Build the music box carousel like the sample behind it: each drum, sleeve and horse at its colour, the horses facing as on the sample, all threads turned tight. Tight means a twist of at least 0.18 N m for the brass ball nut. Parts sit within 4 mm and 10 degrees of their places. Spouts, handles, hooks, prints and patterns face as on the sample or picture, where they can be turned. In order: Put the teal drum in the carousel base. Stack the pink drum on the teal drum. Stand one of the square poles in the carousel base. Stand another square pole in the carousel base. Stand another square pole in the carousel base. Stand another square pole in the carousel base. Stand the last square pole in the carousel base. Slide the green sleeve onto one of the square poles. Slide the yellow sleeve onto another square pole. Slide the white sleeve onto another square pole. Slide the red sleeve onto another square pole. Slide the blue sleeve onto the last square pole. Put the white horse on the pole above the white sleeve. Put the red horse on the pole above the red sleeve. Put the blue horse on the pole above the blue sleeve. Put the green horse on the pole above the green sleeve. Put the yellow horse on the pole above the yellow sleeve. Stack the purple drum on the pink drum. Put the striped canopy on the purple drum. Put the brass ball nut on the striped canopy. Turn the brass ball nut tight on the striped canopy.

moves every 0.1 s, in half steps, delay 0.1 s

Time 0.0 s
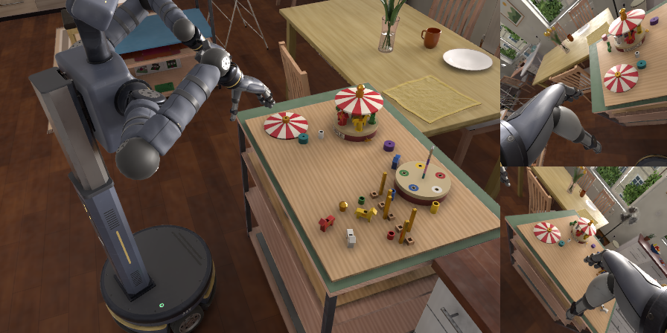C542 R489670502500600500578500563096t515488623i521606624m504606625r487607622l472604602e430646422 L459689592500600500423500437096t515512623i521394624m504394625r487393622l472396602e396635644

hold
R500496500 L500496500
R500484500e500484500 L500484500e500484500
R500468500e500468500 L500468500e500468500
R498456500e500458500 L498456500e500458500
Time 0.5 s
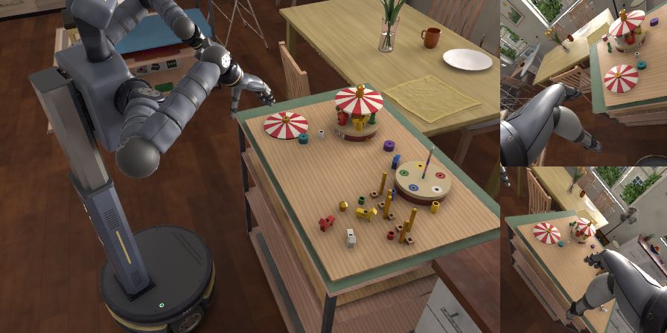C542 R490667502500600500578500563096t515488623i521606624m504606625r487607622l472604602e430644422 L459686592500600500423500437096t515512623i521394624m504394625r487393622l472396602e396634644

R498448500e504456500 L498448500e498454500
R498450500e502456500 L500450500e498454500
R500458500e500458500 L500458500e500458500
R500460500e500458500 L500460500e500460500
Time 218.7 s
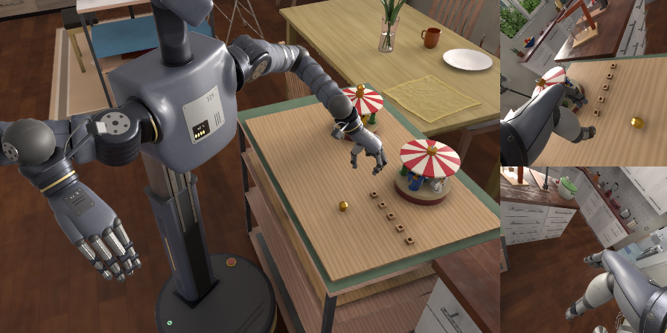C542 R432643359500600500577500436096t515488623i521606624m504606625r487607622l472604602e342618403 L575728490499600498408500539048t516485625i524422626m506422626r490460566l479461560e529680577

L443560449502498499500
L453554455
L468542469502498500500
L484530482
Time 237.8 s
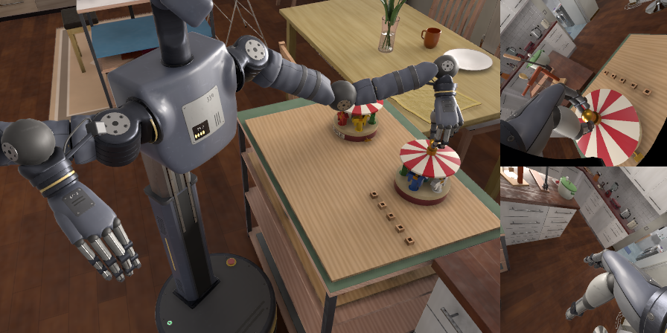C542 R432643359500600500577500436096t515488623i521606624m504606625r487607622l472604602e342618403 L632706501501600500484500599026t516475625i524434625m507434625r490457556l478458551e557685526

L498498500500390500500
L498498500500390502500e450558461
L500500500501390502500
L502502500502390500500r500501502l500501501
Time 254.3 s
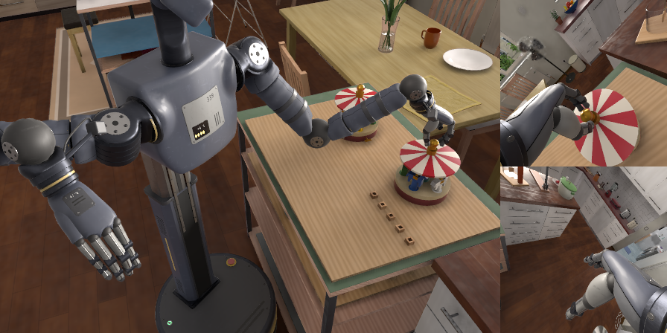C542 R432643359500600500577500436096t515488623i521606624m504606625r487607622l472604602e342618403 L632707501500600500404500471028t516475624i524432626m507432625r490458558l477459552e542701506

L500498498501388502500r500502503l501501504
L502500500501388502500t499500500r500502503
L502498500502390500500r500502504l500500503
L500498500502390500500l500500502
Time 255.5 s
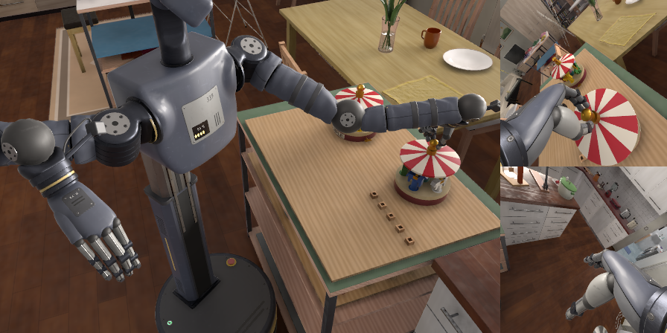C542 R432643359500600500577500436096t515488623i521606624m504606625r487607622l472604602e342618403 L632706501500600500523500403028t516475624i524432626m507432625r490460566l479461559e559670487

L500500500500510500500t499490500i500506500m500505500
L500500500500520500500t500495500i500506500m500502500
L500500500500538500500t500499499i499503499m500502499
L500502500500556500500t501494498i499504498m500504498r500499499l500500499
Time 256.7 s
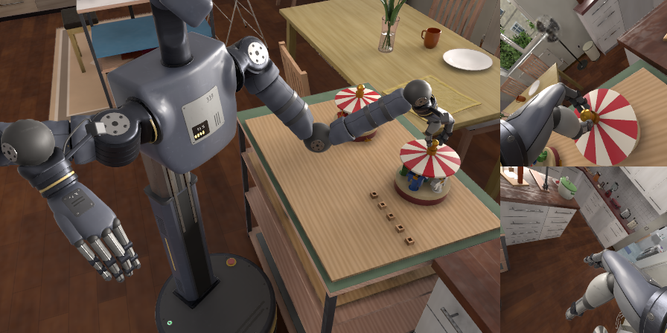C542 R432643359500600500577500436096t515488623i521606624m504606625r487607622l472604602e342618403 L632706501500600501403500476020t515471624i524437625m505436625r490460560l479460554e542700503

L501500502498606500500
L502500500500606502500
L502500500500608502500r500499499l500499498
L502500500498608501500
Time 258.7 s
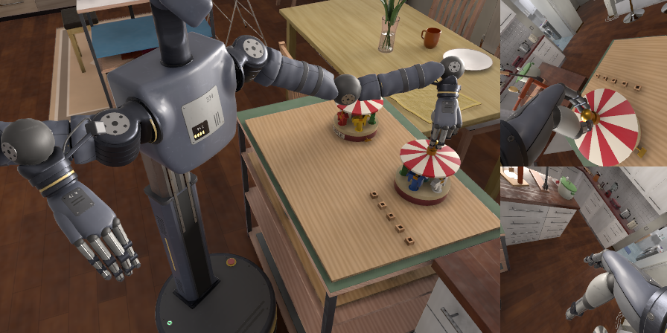C542 R432643359500600500577500436096t515488623i521606624m504606625r487607622l472604602e342618403 L632706501501600500519500598021t516472624i524437626m507435625r490457556l478458551e564672526

L502502499501430502500t500502500i500497500m500497500
L500502498501404502500t500502500i500497500m500496500
L498500500500394500500m500498500e439586489
L498498500500392500500
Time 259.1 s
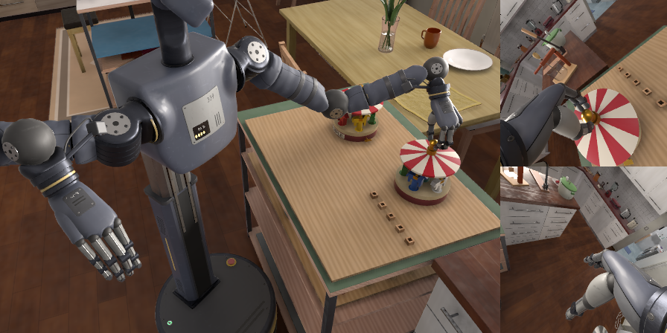C542 R432643359500600500577500436096t515488623i521606624m504606625r487607622l472604602e342618403 L632707501500600501463499593028t515476625i524433626m507432625r490457556l478458551e556686527

L498498500500390500500
L500500500500390500500i500498500r500501502l500501502e458546453
L502500499500390500500t500499500r501503504l500501503
L502500499502390500500r500502506l501502506
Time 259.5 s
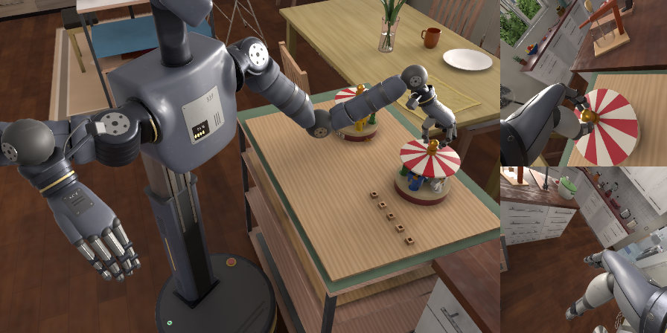C542 R432643359500600500577500436096t515488623i521606624m504606625r487607622l472604602e342618403 L632707501500600500406500535029t516476625i524432626m507432625r490458557l478459552e545699520

L500498498502390500500r500501504l500500504
L500498498502390500500i499501499l500500502
L500498498502390500500r500500502l500500502
L500498498501390502500r500500502
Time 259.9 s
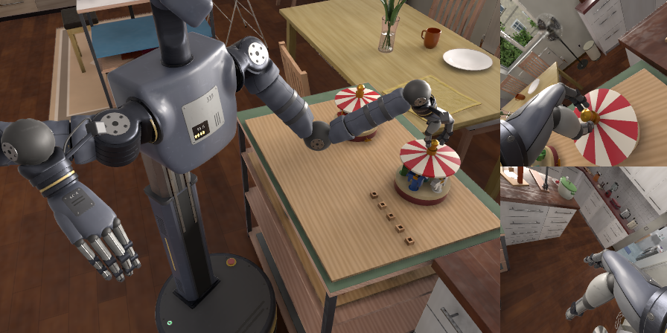C542 R432643359500600500577500436096t515488623i521606624m504606625r487607622l472604602e342618403 L632707501500600499416500446028t516475625i524432625m507432625r490460563l478460557e543699502

L500498498501390502500r500500502
L502498499503390503500r500500502l501500501
L500498498503390503500r500500502
L500496500502400500500
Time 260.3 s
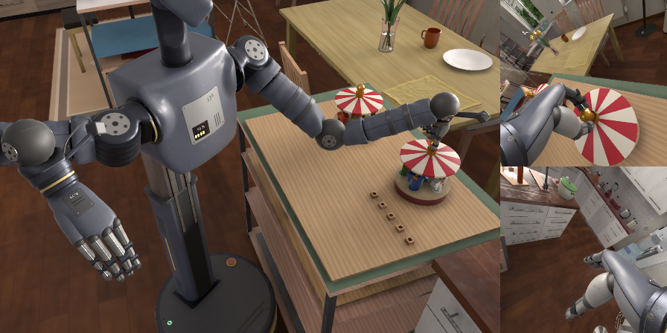C542 R432643359500600500577500436096t515488623i521606624m504606625r487607622l472604602e342618403 L632707501500600499473499404028t516475625i523432625m507432625r490460565l479460558e549689492

L500496502502426500500l500501501e544416482
L500498500500454500500
L499498498500478500500
hold
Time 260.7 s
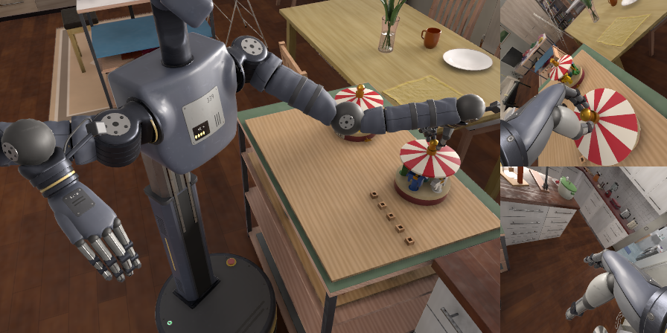C542 R432643359500600500577500436096t515488623i521606624m504606625r487607622l472604602e342618403 L632707501500600500523500403028t516475625i523432625m507432625r490460566l478461559e559670487

hold
L500500500500510500500t499497499m500502500
L502500500500524500500t499494499i500509500m500505500
L500500500500542500500i500510500
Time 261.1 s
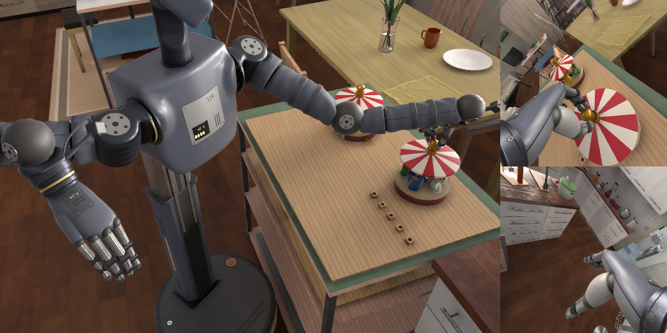C542 R432643359500600500577500436096t515488623i521606624m504606625r487607622l472604602e342618403 L632706501500600500518500402025t515473624i523433625m507433625r490460566l478461559e559671487

L500500500500558500500t501500500i500501500m500501500
L500502500498580500500t501495499m499503499r500500499l500500499
L500502498500598500500t501489497i499501498m499504497r500500497l501499498
L498500500500606500500t500487496i499504498m500506497l501499497
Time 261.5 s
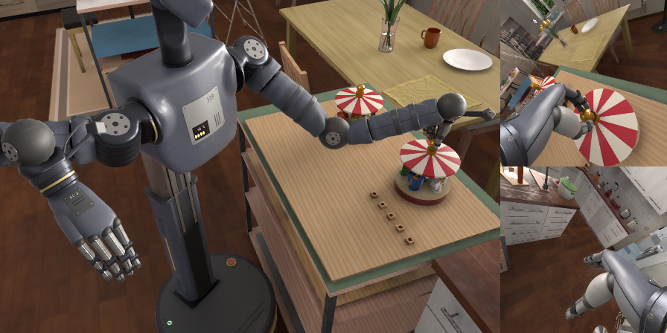C542 R432643359500600500577500436096t515488623i521606624m504606625r487607622l472604602e342618403 L632707501500600499467499405022t516472624i524435625m506434626r490460565l478461559e551685488

L500500502500608500500r500500497
L501500502500608498500t499489497i499505499m500507498r500500497l500500498e473550566
L501498502500606498500r500500497l500500498
L501498502500606500500t498488497i500504499r500500497l500499498
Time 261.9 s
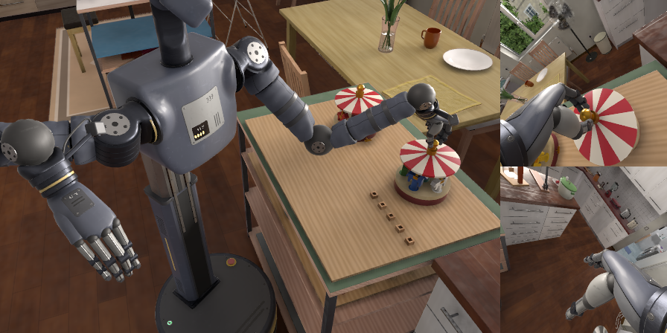C542 R432643359500600500577500436096t515488623i521606624m504606625r487607622l472604602e342618403 L632707500500600500405500468021t516471624i523436625m506435625r490460561l479460555e542700502

L501500502500608500500
L501500502498608500500r500499497l500499498
L503498503498606501500
L503500503498606501500e540462572
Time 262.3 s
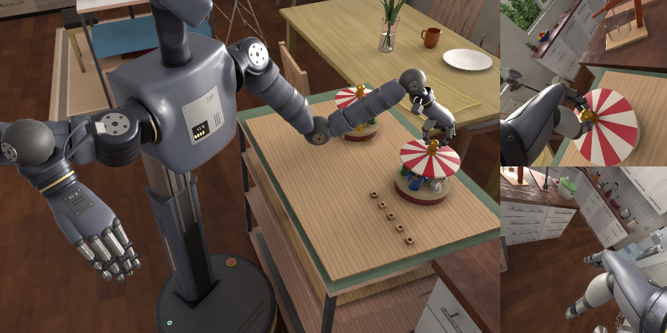C542 R432643359500600500577500436096t515488623i521606624m504606625r487607622l472604602e342618403 L632707501500600501412499547021t516471624i524437625m506435625r490459558l478459553e545699516

L504500501498608500500r500499499l500499498
L504500501500608502500
L504500501500606502500
L504498501498598501500t498487497i499502500r499499499
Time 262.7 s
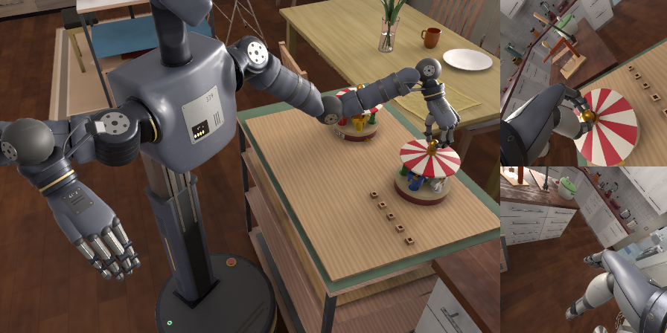C542 R432643359500600500577500436096t515488623i521606624m504606625r487607622l472604602e342618403 L632707501500600501464499593020t516472624i524437624m506436625r490459557l478458551e553690526

L504498499498592501500
L504498499498566501500
L504498501500530502500t496487496m500505498r500499499
L502500499
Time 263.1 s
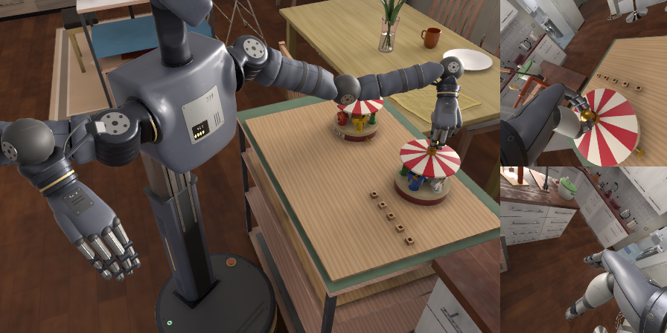C542 R432643359500600500577500436096t515488623i521606624m504606625r487607622l472604602e342618403 L632707501500600500520500598021t517471624i523436625m506436625r490458556l478458551e564673526

hold
L502502499500500500500
hold
L502500499t495488496i500504498
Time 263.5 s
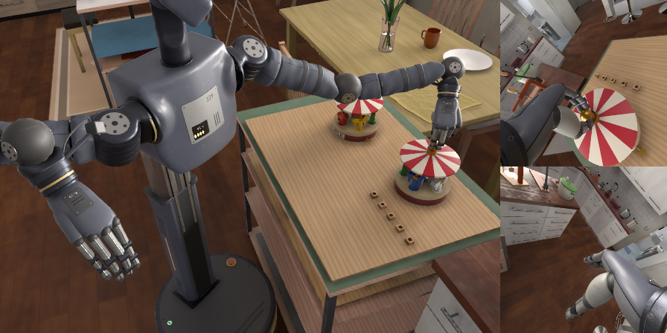C542 R432643359500600500577500436096t515488623i521606624m504606625r487607622l472604602e342618403 L632707501501600500522500598020t517471624i523436625m506435625r490457556l478458551e564671526

hold
hold
L502500499500486502500t497493498i499502500m500503499
L503498497500468502500t500499500i500500501m500501500
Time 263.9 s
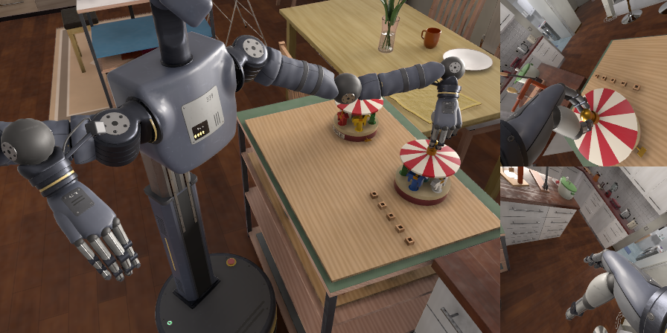C542 R432643359500600500577500436096t515488623i521606624m504606625r487607622l472604602e342618403 L632707501501600500521500598021t516471624i524436624m506435625r490457556l478458551e564671526

L503498497500438502500t501501500i500498500m500499500
L502500499500410502500t501501500i500498500m500497500
L500500500500396502500m500497500
L498500500500390502500e441578481
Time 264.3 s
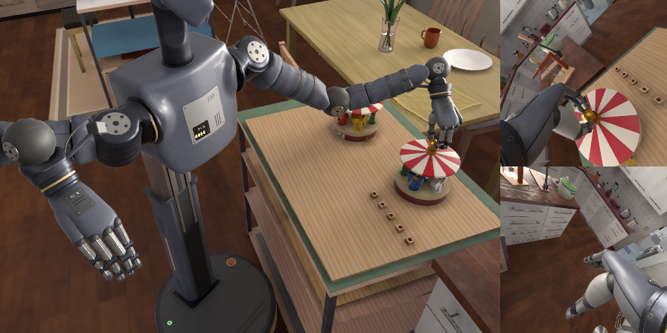C542 R432643359500600500577500436096t515488623i521606624m504606625r487607622l472604602e342618403 L633707501501600500469500595026t516475624i524434625m506433625r490457556l478458551e557684528

L496500499500388500500
L498500500502388500500
L502500499500388502500e466534444
L502500500500388502500
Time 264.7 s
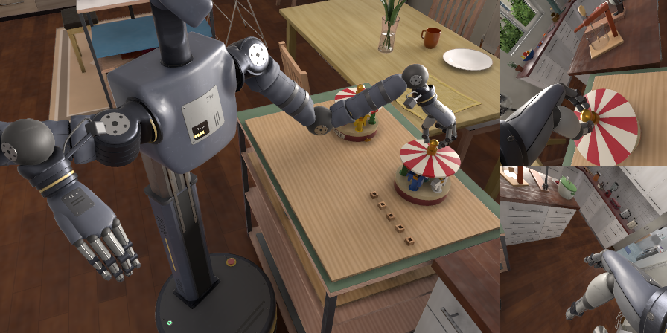C542 R432643359500600500577500436096t515488623i521606624m504606625r487607622l472604602e342618403 L632707501500600500405500533026t516474624i524434625m506433625r490457556l478458551e544700520

L502500500502388500500
L502500500502388500500
L500500500502388500500
L500498500502388500500
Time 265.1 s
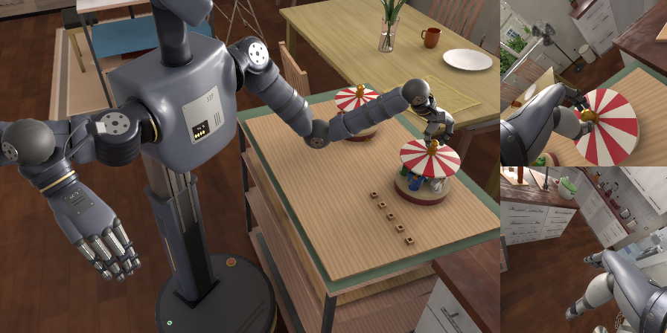C542 R432643359500600500577500436096t515488623i521606624m504606625r487607622l472604602e342618403 L632707501500600499408499462026t516474624i524434625m506433625r490457556l478458551e542701509

L502498500502388500500r500501502l500501501
L502498500502388500500t499500500i500499500m500499500
L500498500502386500500r500502506l501502505
L500498500502390500500
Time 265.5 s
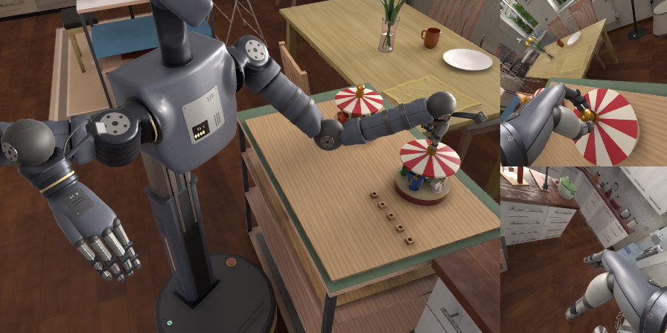C542 R432643359500600500577500436096t515488623i521606624m504606625r487607622l472604602e342618403 L632707501500600499477499403027t515474624i524433625m506432625r490459559l478459553e551686491

L500496500501416502500r500501504e548406475
L500496500502446500500t500501500i500499500r500500502l500501503
L498498500500472500500r500500502
Lr500500502l500500502
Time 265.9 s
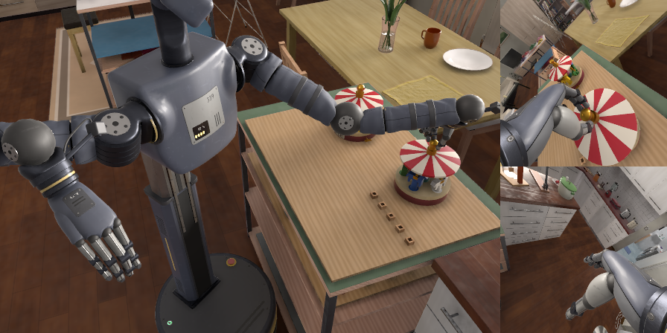C542 R432643359500600500577500436096t515488623i521606624m504606625r487607622l472604602e342618403 L632707501500600500521500402028t515474624i524432625m506432625r490460563l478461557e558672488

Lr500500502l501500502
Lr500500502
Lt500497500i500502500m500503500
L500500500500510500500t500490500i500510500m500510500
L500500500500520500500t500496500i500501500m500501500
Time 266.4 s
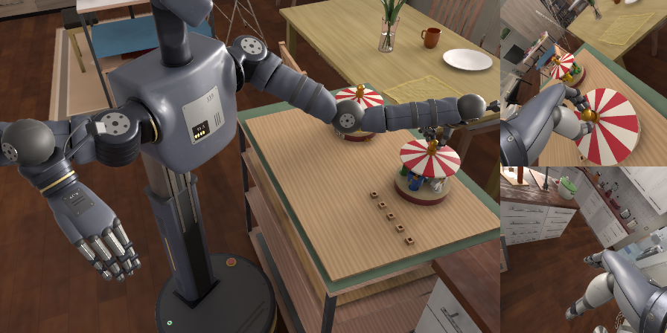C542 R432643359500600500577500436096t515488623i521606624m504606625r487607622l472604602e342618403 L632707501500600500523500403027t515474624i524432625m506432625r490460566l479461560e559671488

L500500500500538500500t500493498i499501499m500502498r500500498l500499498
L500502500500556500500t501488496i499503498m500504497r500500497l500500497
L500502500500578500500i499504499r500500497l501500497
L500500502500598500500t499489497i499506499m500507498r500500497l501500497
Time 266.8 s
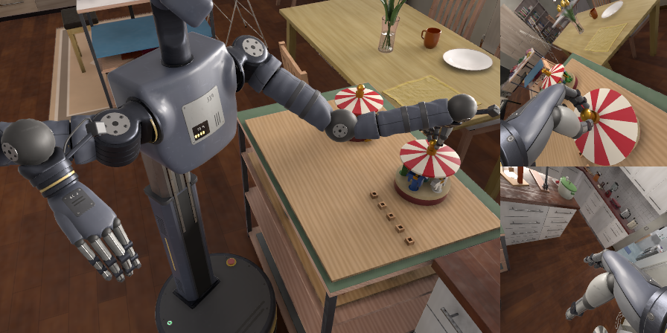C542 R432643359500600500577500436096t515488623i521606624m504606625r487607622l472604602e342618403 L632707501500600500495500400021t516470624i524435625m506434625r490460564l479461558e554680488

L500500502500606500500r500500497
L501500502500606500500r500500497l500500498
L501500502500606500500r500500497l500500498
L502502500500608500500
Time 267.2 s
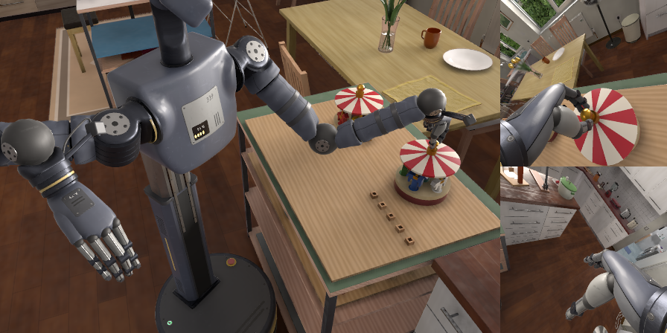C542 R432643359500600500577500436096t515488623i521606624m504606625r487607622l472604602e342618403 L632707501499600500421499439021t516471624i523436625m506435625r490460560l479461554e543698498

L502500500498608500500i500504499r500499498l500499498
L501500502498608500500
L501502502498608500500
L502500500498606500500i499503499m500505498r500499499l500499499
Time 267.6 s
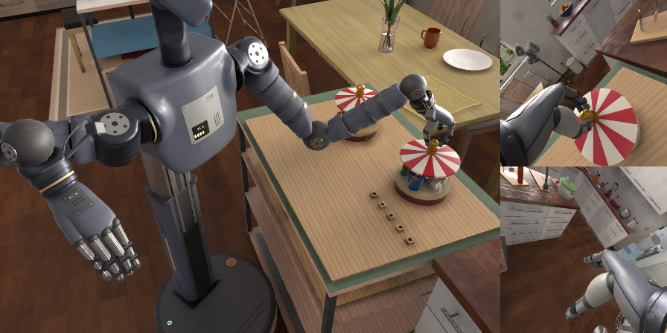C542 R432643359500600500577500436096t515488623i521606624m504606625r487607622l472604602e342618403 L632707501500600501401500516021t516471624i524436625m506435625r490459558l479460552e543701512

L504500501498606501500
L504500501498608501500
L504500501498608501500r499499499l500499499
L504500499498606501500
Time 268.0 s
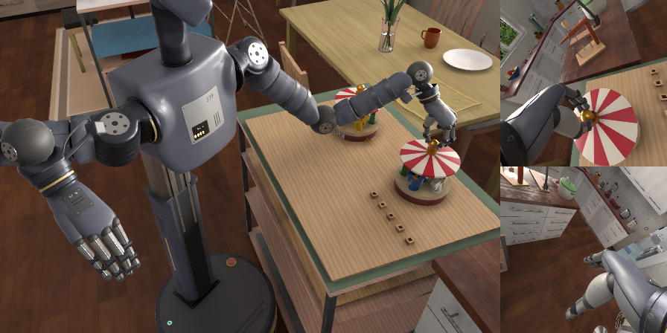C542 R432643359500600500577500436096t515488623i521606624m504606625r487607622l472604602e342618403 L632707501500600501436499577021t516472624i524436625m506435625r490458557l478459551e550694522

L504500499498602501500
L504500499498596501500t497487496m500504499
L502500499498568500500
L502500499500530500500
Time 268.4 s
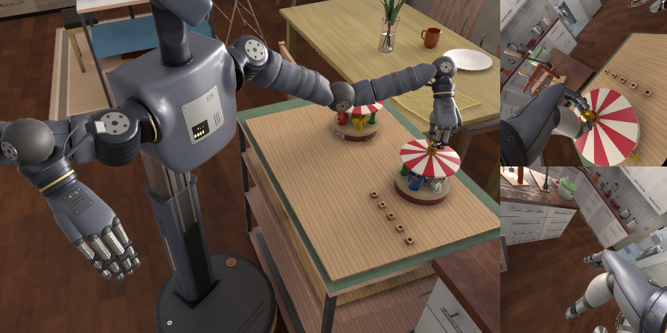C542 R432643359500600500577500436096t515488623i521606624m504606625r487607622l472604602e342618403 L632707501500600500514500599021t517471624i524436625m507435625r490458556l478458551e564673526

L502500499500508502500
hold
hold
L502502499500500500500
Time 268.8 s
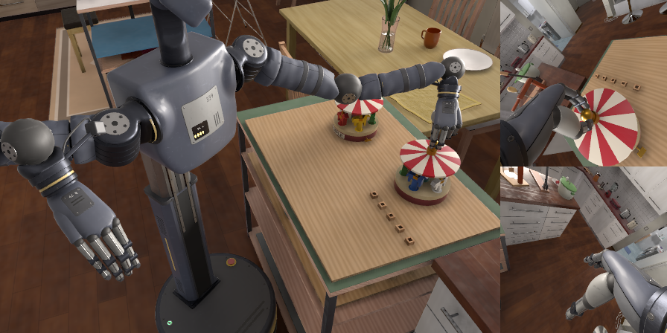C542 R432643359500600500577500436096t515488623i521606624m504606625r487607622l472604602e342618403 L632707501501600500521500598021t517471624i524436625m507435625r490458556l478458551e565671525

hold
hold
Lt496488497r500499500
hold
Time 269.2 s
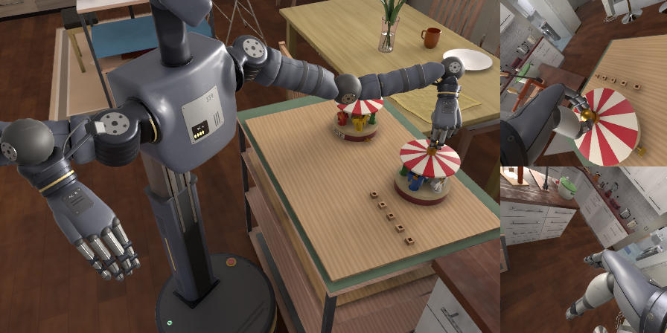C542 R432643359500600500577500436096t515488623i521606624m504606625r487607622l472604602e342618403 L632707501501600500522500598021t517471624i524435625m507435625r490457556l478458551e564672525

L502500499500494502500t498493498i500502499m500503499
L502500499500482502500t500499500i500501500m500501500r500501500
L503500497500458502500t500501500i500499500m500499500
L503500497501426502500t500502500i500498500m500498500
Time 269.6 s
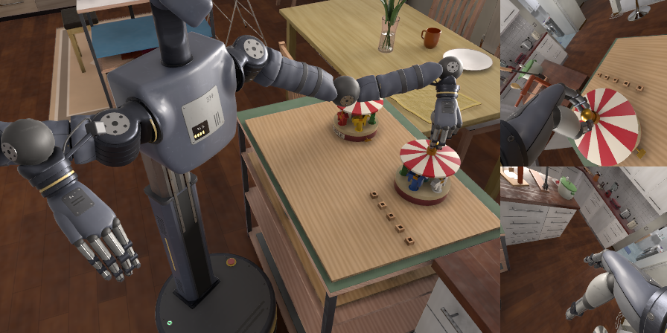C542 R432643359500600500577500436096t515488623i521606624m504606625r487607622l472604602e342618403 L632707501501600500506500600023t517473625i524435625m507435625r490458556l478458551e562677526

L500500498500402502500
L498500500500394502500e439586487
L498500500500390502500t501498499
L498500500500390500500
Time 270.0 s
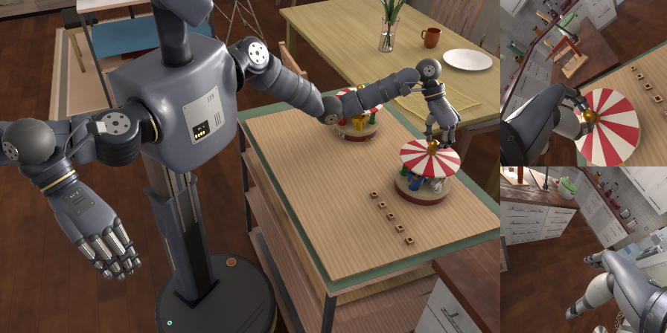C542 R432643359500600500577500436096t515488623i521606624m504606625r487607622l472604602e342618403 L632707501500600500443500582027t516475624i524433625m507433625r490458556l478458551e553691526

L500498500500390500500t501498499e457544450
L502500499500390500500
L500500498502390500500
L500498498502390500500
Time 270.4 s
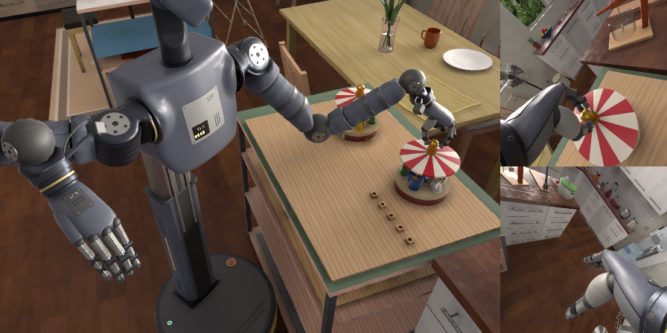C542 R432643359500600500577500436096t515488623i521606624m504606625r487607622l472604602e342618403 L632707501500600499401500514026t517474624i524433625m507433625r490458556l478458551e543701516

L502498499502388500500
L502500499502388500500
L502498499502390500500t501499501
L502498499501390502500
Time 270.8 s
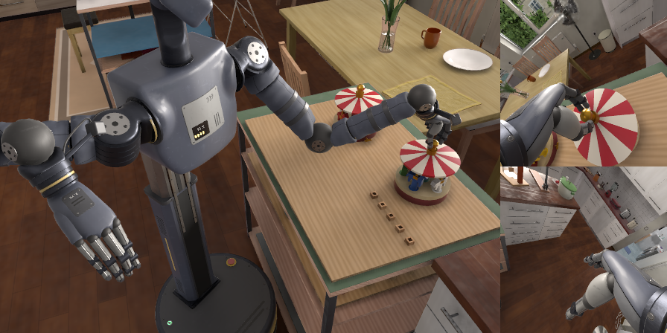C542 R432643359500600500577500436096t515488623i521606624m504606625r487607622l472604602e342618403 L632707501500600499423500436026t517474624i524433625m507433625r490458556l478458551e543699501

L500498500501388502500t500499500
L500498500501390502500
L500496500502402500500
L500496500502428500500t499500500e543416484
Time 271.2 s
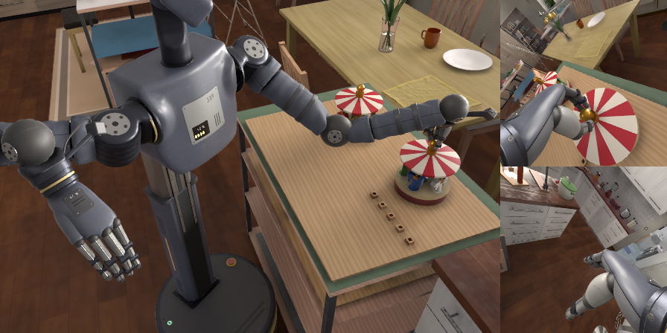C542 R432643359500600500577500436096t515488623i521606624m504606625r487607622l472604602e342618403 L632707501500600499494499400025t517473624i524433625m507432625r490458556l478458551e552683489

L500496500502456500500t500501500
L498498500500480500500
hold
L500500500r500500501l500501501
